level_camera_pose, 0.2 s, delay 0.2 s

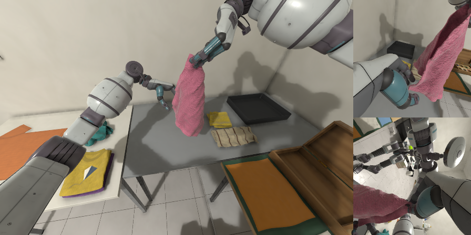R 69 129 432, -71 71 3, -4 1 -100, 0, tips 19 48 154, 29 60 154, 7 61 153. L -21 368 499, 37 72 -59, -85 0 -53, 36, tips 21 -30 153, 30 -86 155, 6 -87 154. Base. Head -10 42. Camera 1415, 0 67 74, 100 0 0
R517532358429571503496501400000t500500500i500500500m500500500 L495592375537572441415500447036t500500500i500500500m500500500 B500500500 E500500

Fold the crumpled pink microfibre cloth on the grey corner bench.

Rt506537484i499477489m500492496 L495592373537571441415500447036t500501500i500499500m499500500
